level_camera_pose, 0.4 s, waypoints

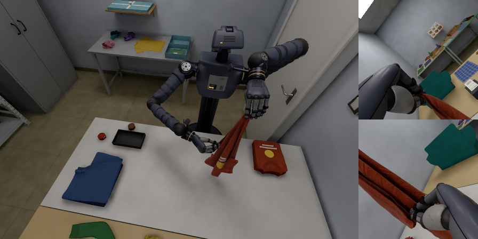R 217 769 451, 99 9 6, 6 0 -100, 0, tips 19 46 124, 24 53 127, 7 47 125, -12 47 122, -28 49 110. L 271 476 406, 0 85 -52, 29 50 82, 0, tips 15 -40 125, 21 -51 126, 3 -47 125, -12 -47 122, -28 -49 109. Base. Camera 1908, 1 78 63, 100 -2 0
R554692363599509506506500400000t500500500i500500500m500500500r500500500l500500500 L568619352500585448529550582000t500500500i500500500m500500500r500500500l500500500 B500500500

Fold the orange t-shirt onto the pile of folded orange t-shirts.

R550691362t501532483i495479490m497491495 Lt504465482i498521490m502508495
